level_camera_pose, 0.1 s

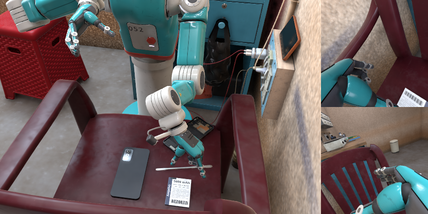R -131 285 503, 58 36 -73, -79 3 -62, 63, tips 10 -8 81, 14 69 82, 3 70 83, -8 70 80, -19 69 68. L 55 554 395, -7 97 -23, -88 5 48, 47, tips 10 8 81, 10 -69 82, 4 -29 49, -7 -26 44, -14 -26 39. Camera 1110, -1 68 74, 100 1 0
R467571376558536427421503438063t500500500i500500500m500500500r500500500l500500500 L514638349493597477412505548047t500500500i500500500m500500500r500500500l500500500

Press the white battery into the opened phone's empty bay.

L513648351495597477407504536047
